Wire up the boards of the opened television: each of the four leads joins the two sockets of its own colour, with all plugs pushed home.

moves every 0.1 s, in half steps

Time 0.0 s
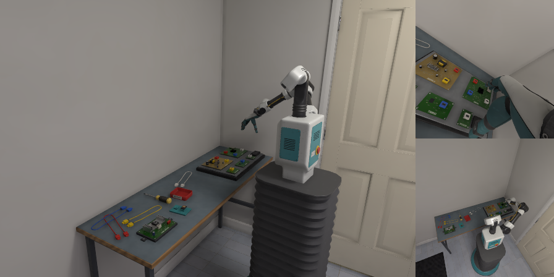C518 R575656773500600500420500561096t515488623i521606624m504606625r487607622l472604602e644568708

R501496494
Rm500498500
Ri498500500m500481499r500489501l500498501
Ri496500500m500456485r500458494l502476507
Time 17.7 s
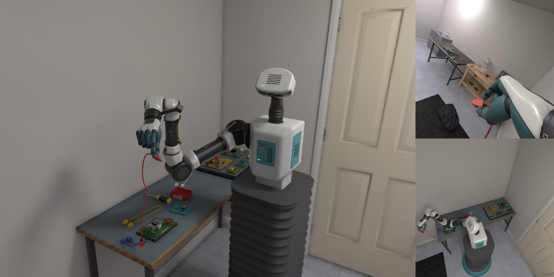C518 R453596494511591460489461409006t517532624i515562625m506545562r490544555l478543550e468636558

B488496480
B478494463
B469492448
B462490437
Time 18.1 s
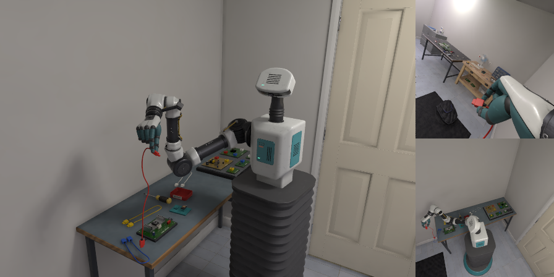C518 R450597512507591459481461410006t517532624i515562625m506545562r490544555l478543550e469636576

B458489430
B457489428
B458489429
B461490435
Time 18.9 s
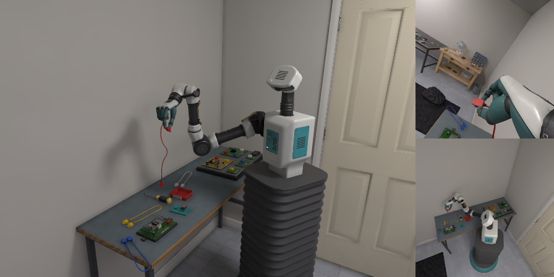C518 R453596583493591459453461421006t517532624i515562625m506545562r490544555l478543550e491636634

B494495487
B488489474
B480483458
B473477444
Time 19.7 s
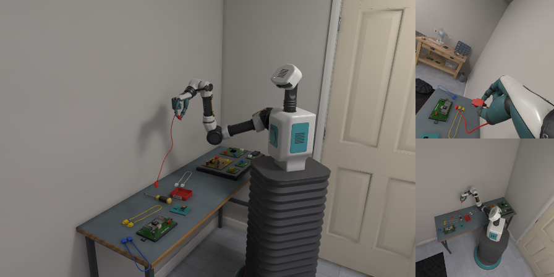C518 R461596639484591461435461435006t517532624i515562625m506545562r490544555l478543550e514636683

B472477441
B477481452
B484487466
B492493482
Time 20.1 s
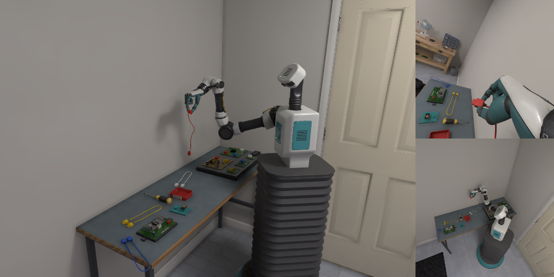C518 R475596673478591465425461447006t517532624i515562625m506545562r490544555l478543550e531636704

B497496490
B496491485
B492483470
B488474455
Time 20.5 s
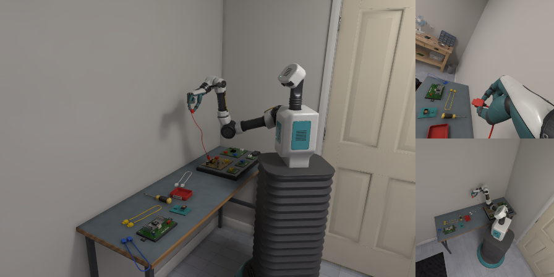C518 R477597682476591467422462450006t517532624i515562625m506545562r490544555l478543550e537636713

Rt500515495r500500501l500499501 B484468443
B482463435
B481461432
B480461431
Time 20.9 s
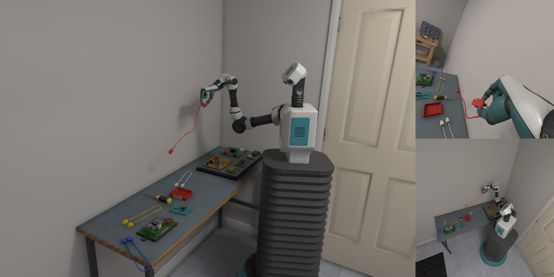C518 R496596723470591471415461466006t516532624i515562625m506545562r490543556l478542551e559636741

B481464434
B484468442
B487474453
B491481466
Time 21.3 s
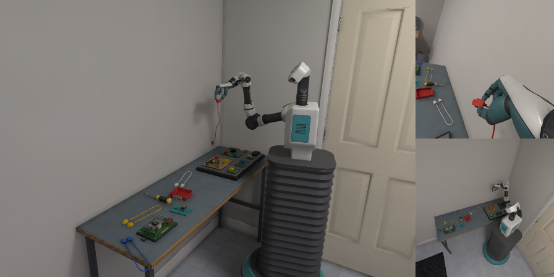C518 R517596752466591476410461479006t516532624i515562625m506545562r490543556l478542551e582636761

B495489481
Rt501516495i503485495l501500500
Rt501514496i502486496
hold
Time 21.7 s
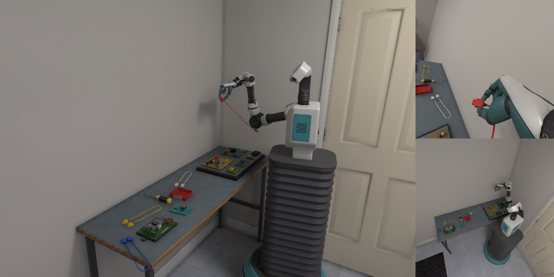C518 R523596760465591478409461483006t516532624i516562625m506545562r490543556l478542551e587636765

hold
hold
R507496503500500500500
hold
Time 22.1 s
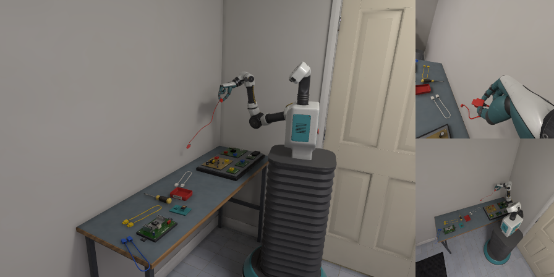C518 R523596760465591478409461483006t516532624i515562625m506545562r490543556l478542551e588636766

hold
hold
R501496496
hold
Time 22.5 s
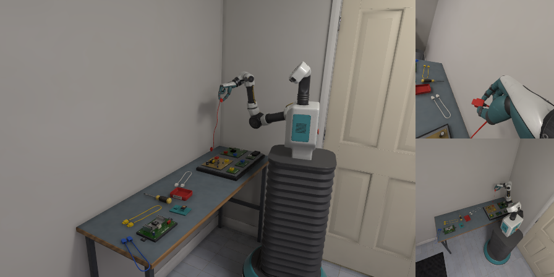C518 R523596760465591478409461483006t516532624i515562625m506545562r490543556l478542551e588636765

hold
hold
hold
hold
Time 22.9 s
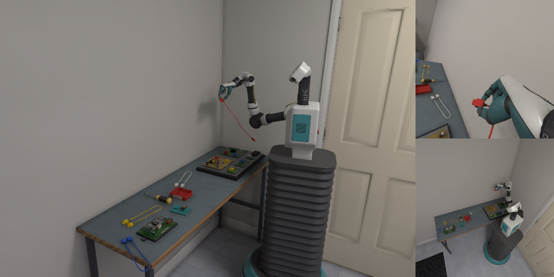C518 R523596761465591478409461483006t516532624i515562625m506545562r490543556l478542551e588636766

hold
hold
hold
hold
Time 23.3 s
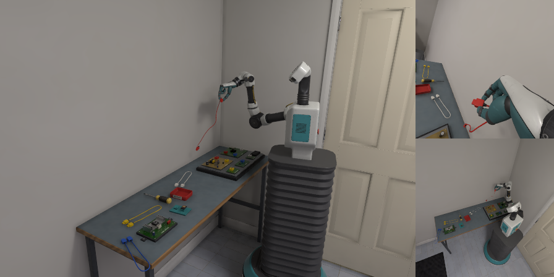C518 R523596760465591478409461483006t516532624i515562625m506545562r490543556l478542551e588636766

hold
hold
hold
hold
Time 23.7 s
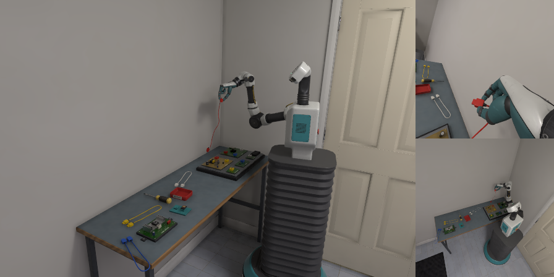C518 R523596760465591478409461483006t516532624i515562625m506545562r490543556l478542551e588636766

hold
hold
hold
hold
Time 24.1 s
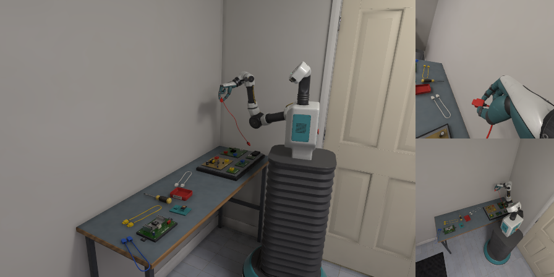C518 R523596760465591478409461483006t516532624i515562625m506545562r490543556l478542551e588636766

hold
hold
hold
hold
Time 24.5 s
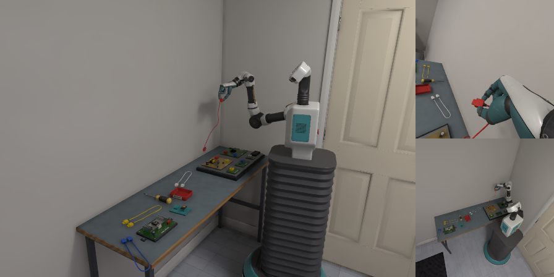C518 R523596760465591478409461483006t516532624i515562625m506545562r490543556l478542551e588636766

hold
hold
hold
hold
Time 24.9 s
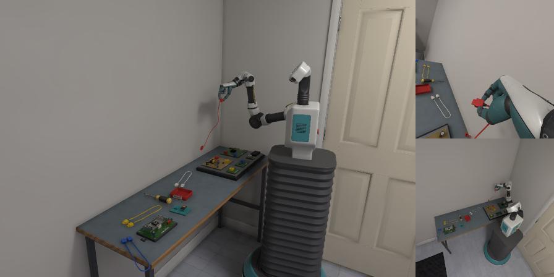C518 R523596760465591478409461483006t516532624i515562625m506545562r490543556l478542551e588636766

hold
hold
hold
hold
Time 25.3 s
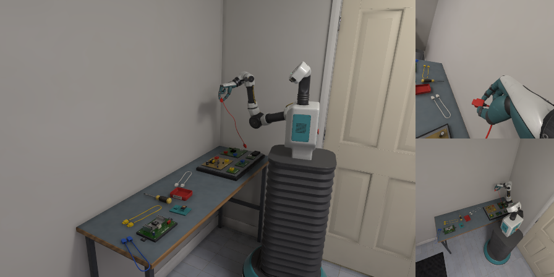C518 R523596760465591478409461483006t516532624i515562625m506545562r490543556l478542551e588636766

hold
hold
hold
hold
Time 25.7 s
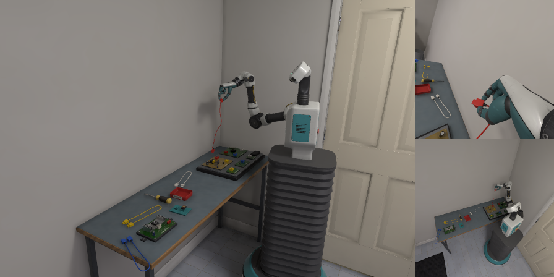C518 R523596760465591478409461483006t516532624i515562625m506545562r490543556l478542551e588636766

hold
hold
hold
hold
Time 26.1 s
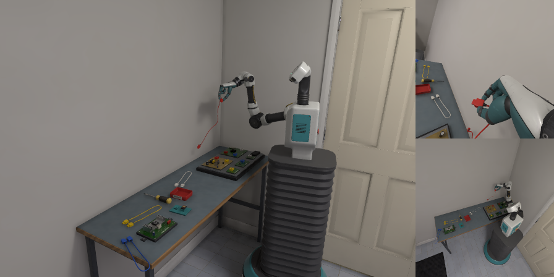C518 R523596760465591478409461483006t516532624i515562625m506545562r490543556l478542551e588636766

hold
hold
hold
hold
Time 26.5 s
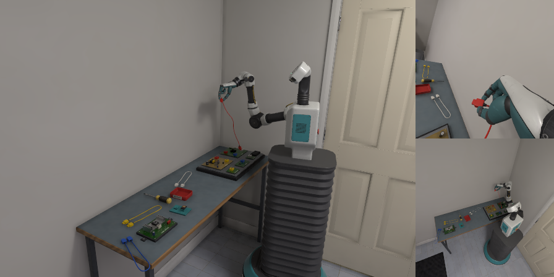C518 R523596760465591478409461483006t516532624i515562625m506545562r490543556l478542551e588636766

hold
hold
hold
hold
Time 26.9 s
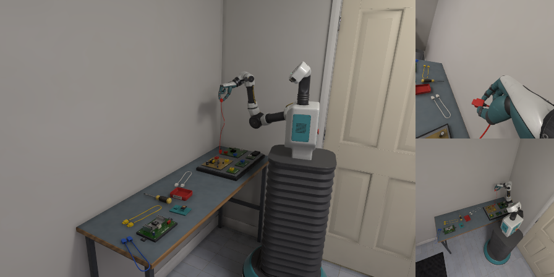C518 R523596760465591478409461483006t516532624i515562625m506545562r490543556l478542551e588636766

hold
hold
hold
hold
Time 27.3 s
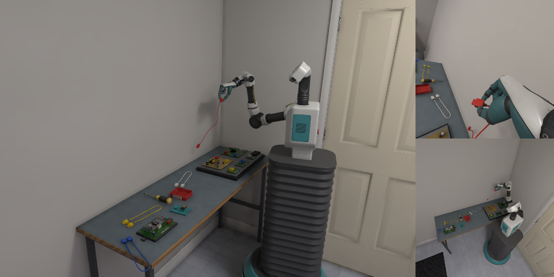C518 R523596760465591478409461483006t516532624i515562625m506545562r490543556l478542551e588636766

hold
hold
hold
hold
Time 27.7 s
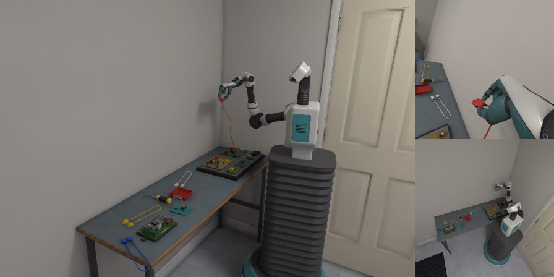C518 R523596760465591478409461483006t516532624i515562625m506545562r490543556l478542551e588636766

R512516483506490499500
R524536470510480498500
R532556462514472497500
R538568461516466496500t502515495i503484494
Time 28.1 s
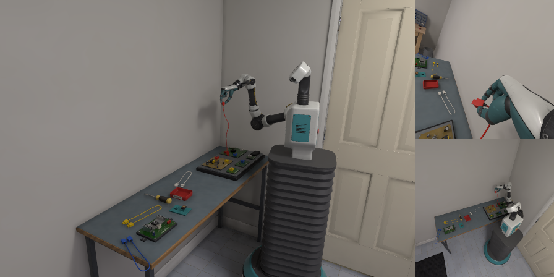C518 R527603756469593479411464471006t516532624i515562625m506545562r490543556l478542551e592641767

R540580466517464494500t502519493i503481492
R540586477515464494500t503522492i504478491
R537594492516466496500t503526490i505475489
R534600507518468496500t503528488i505473487
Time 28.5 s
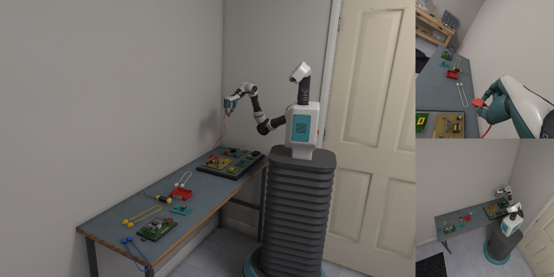C518 R535621752476596484421471446006t517532624i515561625m506545562r490543556l478542551e605650771

R527600527518472498500t503531486i506470485
R520596543516476500500t502528488i505473487
R515592558515480505500t501521493i503479492r499500499
R511586565516482507500t501513496i502486495
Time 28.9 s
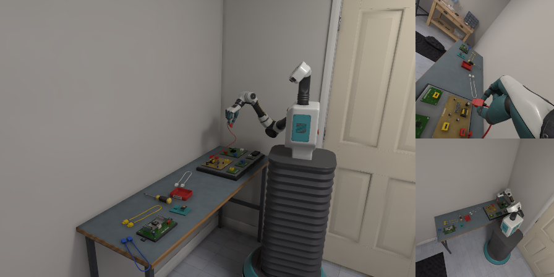C518 R540642761478597491432478430006t517533624i516561625m506545562r490543556l478542551e621655775

R506584572514484509500
R503580575515488511500
R503578577515490513500
R503578577516490515500t500516495i502485495
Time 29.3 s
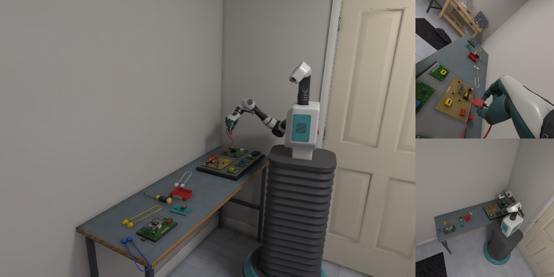C518 R540659777472596498440481422006t517532624i516561625m506545562r489543556l478542551e632655778

R503580577516492517500t501514495i502486495
R503578575517494519500
R503580569517496521500
R504582565517496521500t501516495i503485495
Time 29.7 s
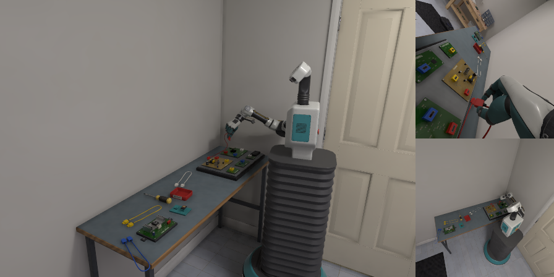C518 R540676793460591507446483417006t517532624i516561625m506545562r489543556l478542551e639655778

R505584556517496521500t500514496i502486496
R505584548517498521500
R503574532514500515500i502486495
R504558519509500510500
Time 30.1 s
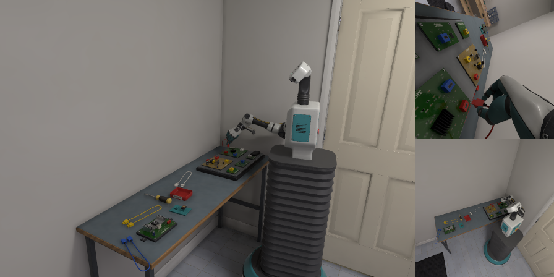C518 R540693804448584515450484415006t516532624i515562625m506545562r489543556l478542551e642658776

R501530506505500505500t501516495i503484494
Rt501515495i502486495
hold
hold
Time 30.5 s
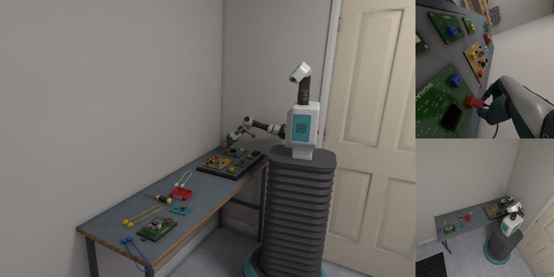C518 R540698805446583517450485414006t516532624i516561625m506545562r489543556l478542551e642660775

hold
R502496500
R500494502
hold
